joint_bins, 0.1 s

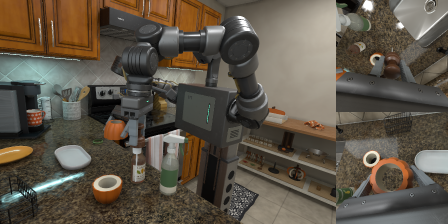R joints 117 25 -103 127 -68 -21 -10, 538 -97 194, 59 24 -77, 38 -92 0, 98. L joints 135 12 -133 77 -71 49 96, 588 214 288, 0 0 -100, 76 65 0, 41. Torso joints 751. Base. Camera 810 639 480, -59 -77 -23, -80 59 8

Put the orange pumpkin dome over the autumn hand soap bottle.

128 118 128 128 131 126 130 185 128 128 128 128 128 128 128 73 128 128 128 128
